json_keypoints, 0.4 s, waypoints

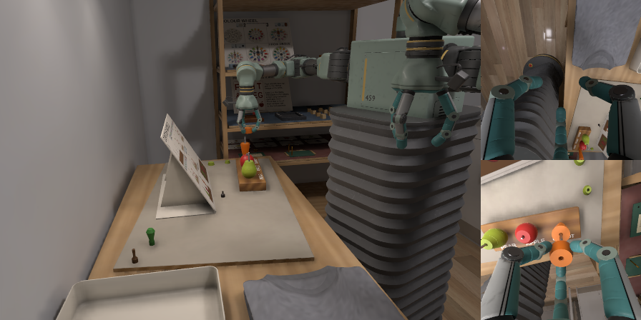R 219 -573 992, 0 0 -100, -92 -39 0, 35, tips 0 -24 146, 22 12 146, -23 13 146. L 346 260 1141, 0 0 -100, 98 17 0, 66, tips 0 41 146, 36 -21 146, -35 -20 146. Base. Camera 948 644 1306, -47 -83 -30, -87 50 -3
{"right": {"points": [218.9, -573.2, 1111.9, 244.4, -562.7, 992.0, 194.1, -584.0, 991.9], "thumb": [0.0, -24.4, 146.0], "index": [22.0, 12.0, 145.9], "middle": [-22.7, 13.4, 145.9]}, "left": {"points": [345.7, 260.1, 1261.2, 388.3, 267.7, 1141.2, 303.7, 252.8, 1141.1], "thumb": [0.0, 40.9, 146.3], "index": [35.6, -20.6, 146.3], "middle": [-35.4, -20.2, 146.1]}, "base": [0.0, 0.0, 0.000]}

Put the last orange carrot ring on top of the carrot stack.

{"right": {"points": [227.3, -580.4, 1093.3, 246.0, -572.9, 973.4, 209.5, -588.3, 973.3], "thumb": [0.0, -17.1, 143.6], "index": [11.9, 5.4, 141.2], "middle": [-12.9, 9.1, 141.8]}, "left": {"points": [346.7, 260.1, 1260.9, 389.2, 267.6, 1141.0, 304.6, 252.7, 1140.8], "thumb": [0.0, 41.0, 146.3], "index": [35.2, -20.6, 146.4], "middle": [-35.3, -19.7, 146.1]}, "base": [-0.1, 0.0, 0.000]}
